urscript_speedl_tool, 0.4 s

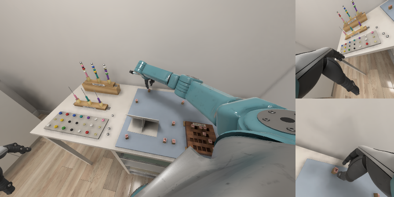R 14 481 620, 0 100 0, 60 0 80, 16, tips 15 25 124, 15 69 126, 6 43 74. L -421 392 74, 0 100 0, 40 0 -92, 96, tips 15 12 123, 21 -106 124, 4 -106 125. Base. Head -35 45. Camera 552, 0 71 71, 100 0 0

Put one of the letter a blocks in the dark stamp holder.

speedl(in_tool([0.007, 0.002, 0.074, 0.00, 0.00, 0.04]), a=5) # right
rq_move(206) # right
set_thumb([0.000, 0.000, 0.000]) # right
set_index([0.000, 0.000, 0.000]) # right
set_middle([0.000, 0.000, 0.000]) # right
speedl(in_tool([0.000, 0.000, 0.000, 0.00, 0.00, 0.00]), a=5) # left
rq_move(0) # left
set_thumb([0.000, 0.000, 0.000]) # left
set_index([0.000, 0.000, 0.000]) # left
set_middle([0.000, 0.000, 0.000]) # left
set_base([0.000, 0.000, 0.000])
set_head([0.00, 0.00])
